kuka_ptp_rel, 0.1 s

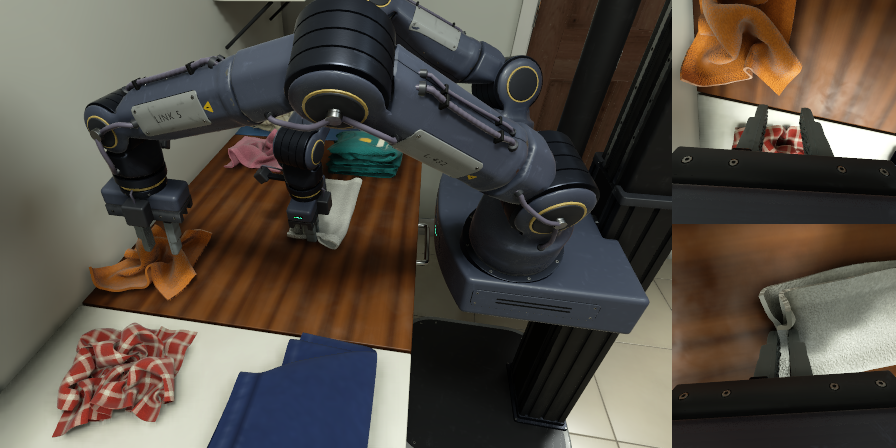R joints -23 68 25 83 -53 66 76, 429 77 817, 0 -18 -98, -3 -98 18, 9. L joints 16 48 21 63 -35 67 -74, 624 281 927, 11 -5 -99, -99 -11 -10, 34. Torso joints 502. Base. Camera 229 719 1349, 18 -78 -61, -98 -21 -3

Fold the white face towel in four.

R: PTP_REL {A1 0.02, A2 -0.46, A3 0.13, A4 0.15, A5 0.19, A6 0.20, A7 -0.14}
R: GRIP(4.7)
